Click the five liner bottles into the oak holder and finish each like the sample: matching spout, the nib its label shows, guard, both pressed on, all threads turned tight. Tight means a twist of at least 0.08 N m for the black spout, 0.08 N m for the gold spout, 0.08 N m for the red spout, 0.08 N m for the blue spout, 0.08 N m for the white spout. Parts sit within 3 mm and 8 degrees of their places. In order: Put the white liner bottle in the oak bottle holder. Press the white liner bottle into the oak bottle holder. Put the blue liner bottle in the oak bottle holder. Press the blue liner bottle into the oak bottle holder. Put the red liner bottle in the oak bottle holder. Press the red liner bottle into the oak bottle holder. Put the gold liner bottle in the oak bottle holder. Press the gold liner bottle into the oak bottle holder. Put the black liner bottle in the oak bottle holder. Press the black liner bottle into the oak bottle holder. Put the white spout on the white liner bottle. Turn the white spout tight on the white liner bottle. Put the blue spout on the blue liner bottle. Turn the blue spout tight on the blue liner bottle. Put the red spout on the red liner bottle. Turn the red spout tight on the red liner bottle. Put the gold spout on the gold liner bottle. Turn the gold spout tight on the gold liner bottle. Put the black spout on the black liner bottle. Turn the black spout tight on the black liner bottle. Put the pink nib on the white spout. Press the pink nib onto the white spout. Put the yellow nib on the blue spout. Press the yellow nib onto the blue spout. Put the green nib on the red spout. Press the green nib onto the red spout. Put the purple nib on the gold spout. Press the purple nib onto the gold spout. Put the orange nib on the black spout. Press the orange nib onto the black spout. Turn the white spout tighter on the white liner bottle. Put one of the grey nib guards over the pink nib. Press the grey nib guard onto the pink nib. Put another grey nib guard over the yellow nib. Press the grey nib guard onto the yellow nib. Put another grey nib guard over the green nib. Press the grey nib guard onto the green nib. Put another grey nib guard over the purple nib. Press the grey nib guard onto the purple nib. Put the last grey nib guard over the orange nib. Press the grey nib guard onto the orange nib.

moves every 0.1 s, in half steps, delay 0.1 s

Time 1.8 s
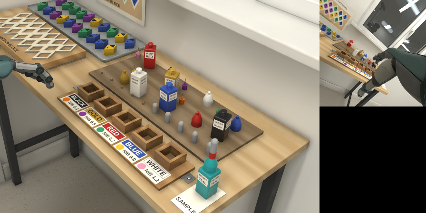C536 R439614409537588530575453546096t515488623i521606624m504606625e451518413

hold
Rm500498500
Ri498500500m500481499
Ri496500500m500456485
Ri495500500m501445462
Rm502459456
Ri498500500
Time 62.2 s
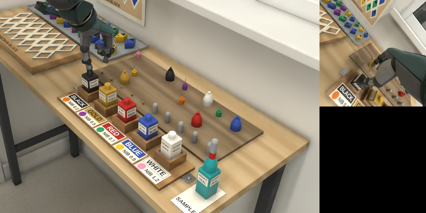C536 R467629475497600497563504577025t514519624i515575625m506543574e428497421

R525478496505504495500t501502500
R546488493503506496500t500505499i501496500m500500499
R566502492499506496500t498502499i500497500m500501500
R588510491497506495500t499504499i500496500m500500499
R603512487497508493500t499499500i500499500m500500501
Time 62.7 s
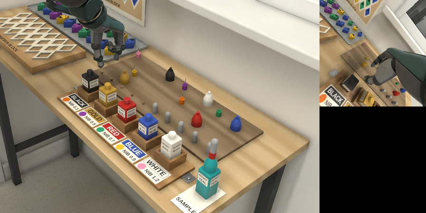C536 R478627473500600497566502575020t516523624i515572625m506544574e433499418

R612514485499508494500
R616514485497508493500
R618514486497508495500
R616514485497506495500t500499500
R616514483497506493500
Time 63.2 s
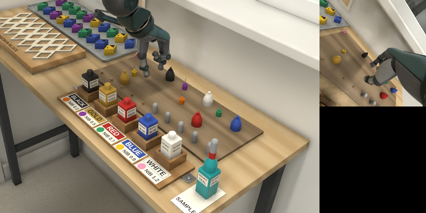C536 R509631470504600494572501570020t515523624i516572625m506543574e445512414

R614514485497504493500
R603512487497504493500
R585512489
R560514491499502496500
R537518494
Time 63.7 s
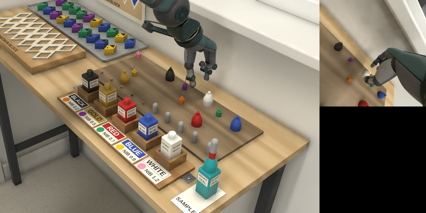C536 R535634467508599491574500567021t515522624i516572625m506543574e453529411

R519512497
hold
hold
hold
R500524498
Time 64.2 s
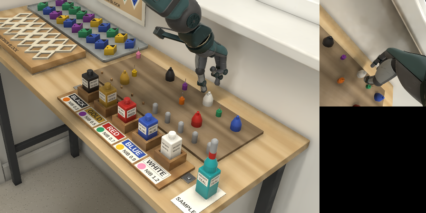C536 R538636466509599490574500567021t515522624i516572625m506543574e454532411

R498546498
R498554500
R500544500t500505500i500496500
R500528500
R500512500i500496500
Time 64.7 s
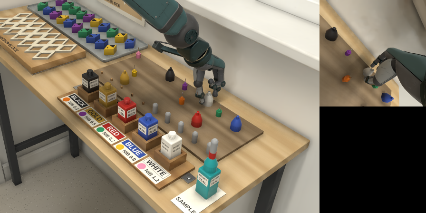C536 R538647466509599490574500567018t515524624i516570625m506543574e455542411

Rt500504500i500496500
Rt500504500i500496500
Ri500496500
Rt500501500i500498500
R500496498t500504499i500495499m500500498
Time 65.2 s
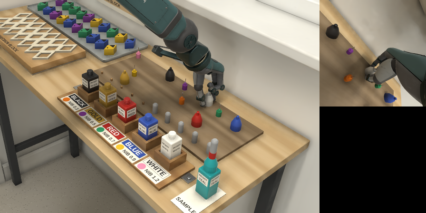C536 R538648466509599490574500567012t515528625i516566626m506543574e455542411

R497480493500500500500t501507498i501493498m500500497
R493462483m500500497
R482454461500504500500t500508498i501491498m500500497
R471454439500506500500m500500497
R462460419500508500500m500500497
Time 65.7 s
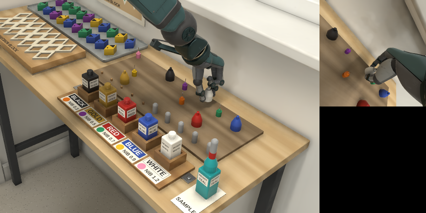C536 R535640460509599490575499566010t516529624i516565625m507544571e454527408

R458466407500510502500i501492498m500500497
R454470402500512502500
R455470398500512502500m500500497
R455472398498512502500
R455472398498512502500m500500497
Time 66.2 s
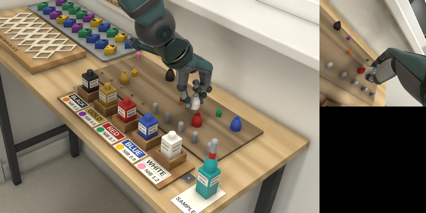C536 R523631436508599490582499558010t515529624i515565626m507544566e451505398

R458474403500512502500
R463480413500512502500
R470490431500510502500m500501498
R479500450500508500500
R490502472
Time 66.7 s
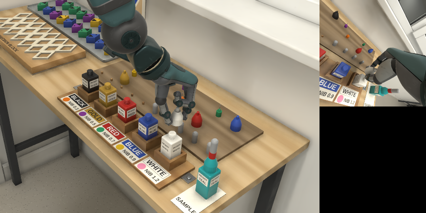C536 R513626414507599489587499549011t515529624i515565626m507544563e448495389

hold
hold
hold
R501510496500500502500
R501518494
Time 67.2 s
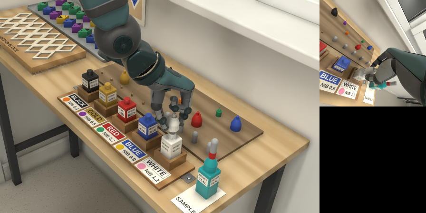C536 R512627412507599488588500548011t515529624i515565626m507545562e449495388

R501518496500500500500
R500512498502504500500
R502506498513520506500
R503502496523536510500
R501502494529544510500
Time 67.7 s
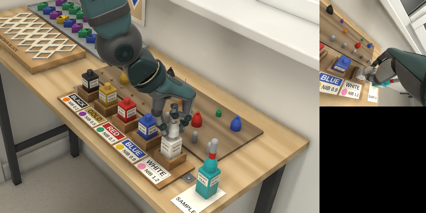C536 R513630411502600497593500536010t514530624i515565626m507545562e451497388

R501502492531546509500
R501502492531546507500
R499502494532542503500t501505499i501494498
R499502496520526501500t500502500i500498500
R500500498508510501500t500499500i500501500
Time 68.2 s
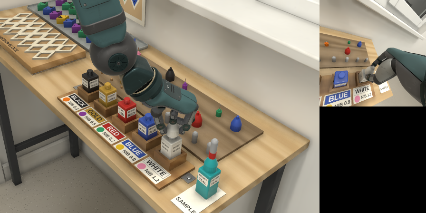C536 R512630411500597523600500500011t514529624i515565625m507545562e451498386

Rt500497500i500503500
Rt500495500i500505500
Rt501493500i500506500m500499505
Rt501495500i500504500m500499506
Rm500500506
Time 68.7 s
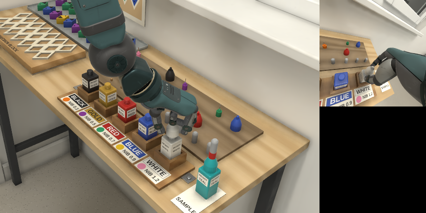C536 R512630411500597523600500499020t515522624i515572626m507544566e451498386

R504500503498498500500m500500506
R517504519489486506500m500500506
R531506535479474515500
R540506532475468520500
R542504519475468520500t500503500
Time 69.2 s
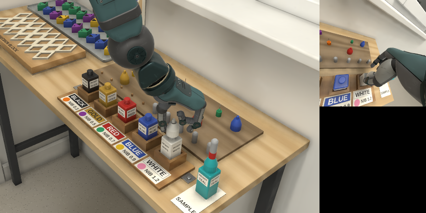C536 R517631416488599510598510514027t516516625i515572626m507544574e453501389

R537504498477472521500t499507500
R527504480479476519500t495509500
R509504469488486512500t490507499
R487504464495496505500t488500500
R467502477t490495500
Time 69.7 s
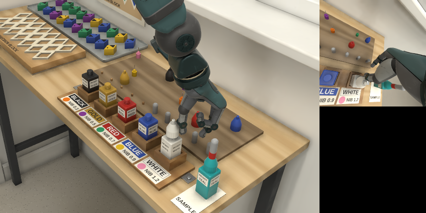C536 R522632410475597493593526527013t516530623i515572626m507544574e455505387

R460502496500498500500t494493501
R467502517500494500500t496494500
R477502529500492500500t500494501
R497500536500494500500t503496500
R515500535500496500500t506499501
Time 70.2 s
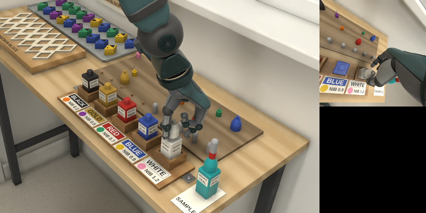C536 R515632414475597492591526531026t508517624i515572626m507544574e453503390

R529500521t507503500
R538498504500502498500t506508500
R537498485500506498500t502512499
R527498470500506500500t495514499
R508500463500506500500t492512499
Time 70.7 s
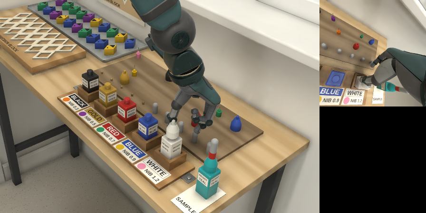C536 R521632415475596492592526529027t531515625i515572626m507544574e455506389

R494500463500504498500t486512499
R480500473t480511499
R470502487500496500500
R471504506500492500500t472503500
R480506523500490500500t471500501
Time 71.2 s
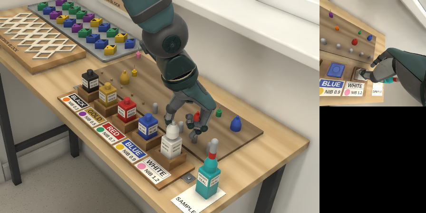C536 R515632411475597493593526528020t529523624i515572626m507544574e454502388

R503504535500492500500t476504498
R518502539500494500500t481506497
R533500525
R542498506500500498500t495515497
R542496488500504498500t501522498
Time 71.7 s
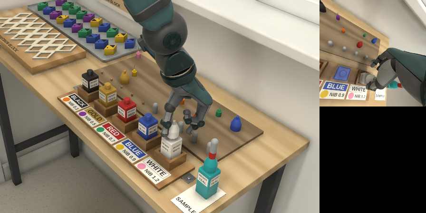C536 R518633415475596492591526531037t497506622i515572626m507544574e455506390

R532496477500506498500t507528498
R505500470500506500500t515519500
R482498469500504500500t513500502
R470500481t511491503
R466502497498494498500t507489503
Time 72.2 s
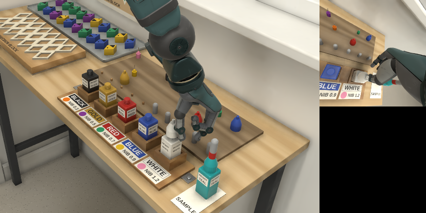C536 R519632410476597493593525527013t510530622i515572626m507544574e455504387

R463498506494472485500t506490502
R463494506489452468500t507493502
R473492506484444459500
R483496505480444457500t500499500
R489500506478446456500t499502500
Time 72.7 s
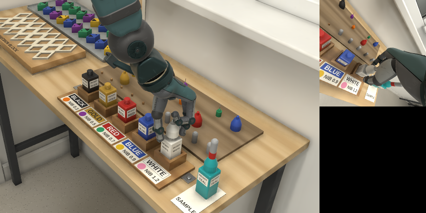C536 R513631410509597478580506560023t517520625i515572626m507544575e451498389

R483504507476450460500i500499500m499499500
R483506504484470475500
R490510497493490491500
R501506496498498498500
hold
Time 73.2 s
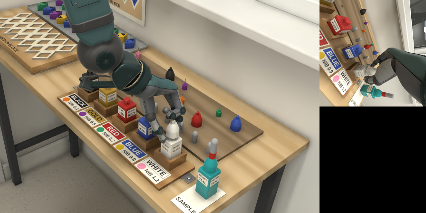C536 R511631412534590472563500577021t516522625i516571626m506544573e450499391

Rt500506500i500494500
R504506499
R504506501t499506500i499494500
R504504501t499506499i499500499
R504504499503506505500t500506499
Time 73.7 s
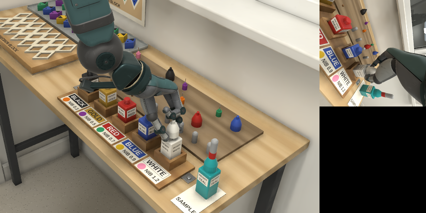C536 R512631412535590472563500578012t515529625i515568626m506543573e450499391

R506502499518526517500
R510502498534550531500t500504499i501493499
R511504494545568535500t501514495i502483496m501500499
R509504493550576532500t503524491i504474492m501500497
R505504493555580525500t503527489i504473490
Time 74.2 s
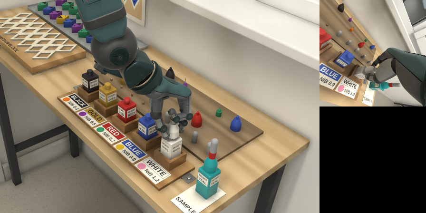C536 R512631411505600493591498542008t515531624i515565625m507543571e451498388

R502504490556580517500t503527489m500500497
R500506488559578509500m500500497
R498506488562576501500m500500497
R496508489562566491500t504527489m500500497
R495508491557554486500
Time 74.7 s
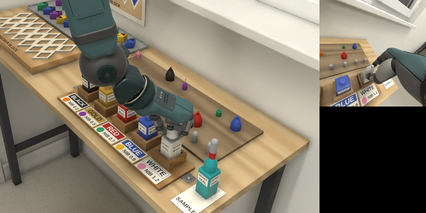C536 R512631411513589543597498475008t515531624i515565625m507543566e454501386

R497506493536532491500m500501498
R500504498514512498500
R502502498504504501500
Rm500501498
R502502500t502521493i503481494m500501499
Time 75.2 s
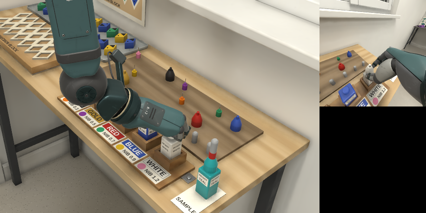C536 R512631410523581554592500462008t515531624i515565625m507545563e455504386

Rt501507498i501493498m499500500
R502500500t500499500i500501500m500499501
Rt500497500i500503500
Rt500496500i500505500
R500498500t500492500i500508500m500500505
R504498503498498500500i500504500m500500506
R524500512485488504500t500496500m500500506
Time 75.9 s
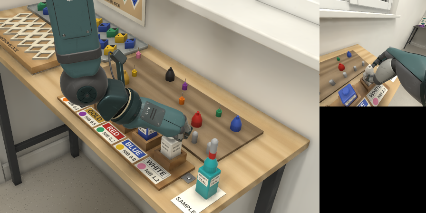C536 R512631410523581554592500461019t515524624i515572625m507544567e455504386

R544502519474478510500m500500505
R548500515468474513500m499500504
R546498503468472513500t501504500
R534498487468472513500t499509499m500500502
R520498475470474514500t495514499m500500501
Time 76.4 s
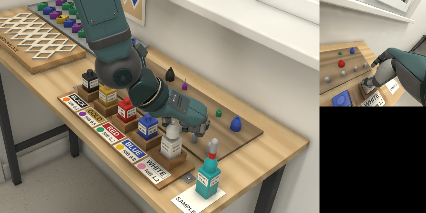C536 R521632413504593535598502482033t523510625i515572625m506543573e455503386

R504496472471472516500t488519498
R491496480473468516500t482523499
R481496503475462516500t475530499
R477502533475456516500t487530496
R475506557475452516500t497504499
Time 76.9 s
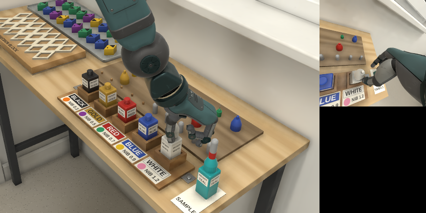C536 R518632406484598509599515508015t514528623i515572625m506543574e454501385

R485504560479454515500t502493501
R505502549488470510500t510489503
R523500538t515496502
R538496516500500500500t514506501
R540496490500506500500t507511499
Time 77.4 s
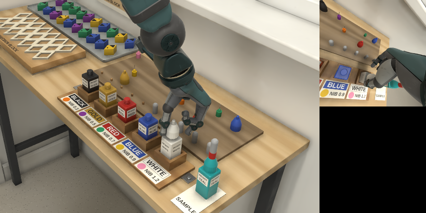C536 R517633418476597491591526532029t516513625i515572625m506543574e455506391

R527498468500508500500t502510499
R510500459500508500500t497507499
R490502462500506500500t491503500
R472504469500504500500t489497501
R460506486500500500500t490490502
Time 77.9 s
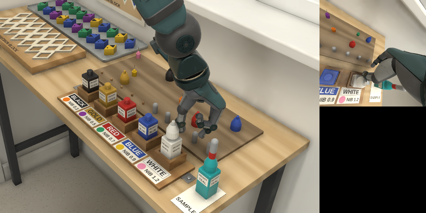C536 R522632411475597493593526527008t524534622i515572625m506543574e455505387

R454506507499492496500t491485503
R453504519495470483500t498481503
R457498518489450468500t504486502
R471494508484442459500t504494501
R484496498482446457500t503502500
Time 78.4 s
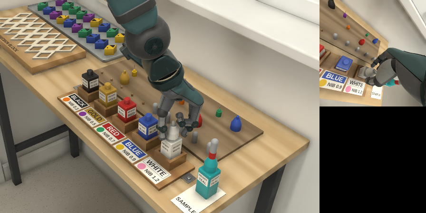C536 R512632413494598483586514550026t512517625i515572625m506544575e451499390

R487502494478448456500t503505500
R489504494478454458500
R493506495486472474500
R499504496496490489500
hold
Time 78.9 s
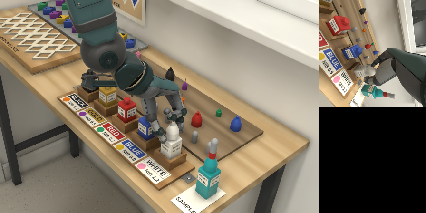C536 R512631412533590472564500577021t515521625i515572625m506544574e451499391

hold
R502502500t500506500i500496501
R504502503
Ri500495500
R502502500504504503500t500505500i500493500
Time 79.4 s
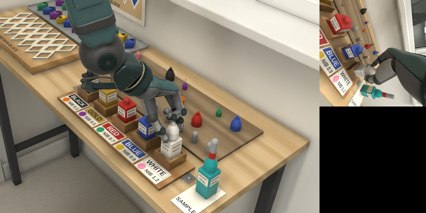C536 R512631412534590472564500577014t515527625i515569626m506543573e451500391

R504500499516524517500t500505500i500493500
R509500495532548529500t500505500i500499500
R511500494544566533500t501506498i501492498
R507500491550576530500t502516495i503482494m500500499
R505502491553580524500t503526490i504473489m500500497
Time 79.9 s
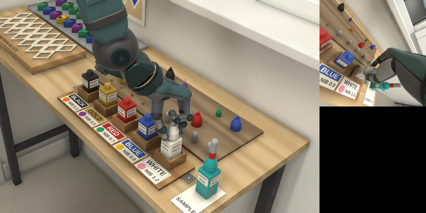C536 R513632411504600493591499541010t515529625i515565626m506543573e451499388

R502500490554578514500
R498502490558576505500t504528489i505473489m500500497
R498502490561572497500m500500497
R495504491562564491500t506528489m500500497
R495504491557552486500m500500497
